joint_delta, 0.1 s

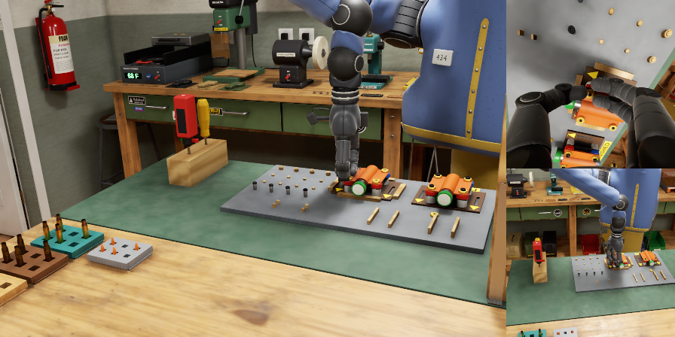R joints 119 20 -116 122 -63 15 -28, 606 -6 52, 0 0 -100, -80 -60 0, 5, tips 0 -16 159, 15 9 159, -15 14 161. Torso joints 634. Camera 1516 794 515, -59 -74 -34, -77 64 -6

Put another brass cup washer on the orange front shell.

R500500500500500500500495t500503499i500500501m500496498
